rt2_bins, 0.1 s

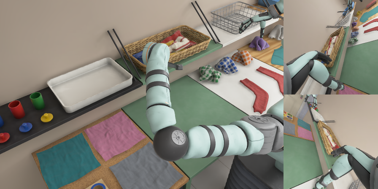R 452 -249 462, 14 11 -98, 76 63 17, 81, tips 13 -11 103, 18 89 104, 3 89 105. L 475 288 460, 13 -11 -98, -75 64 -17, 70, tips 12 2 104, 18 -80 105, 3 -81 105. Base. Camera -146 796 1028, 64 -42 -65, -58 -81 -4

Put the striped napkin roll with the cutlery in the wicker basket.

1 128 128 128 128 128 128 1 128 128 128 128 128 128 128 128 128 128 128 128 128 128 128 34 128 128 128 128 128 128 128 128 128 128 128 128
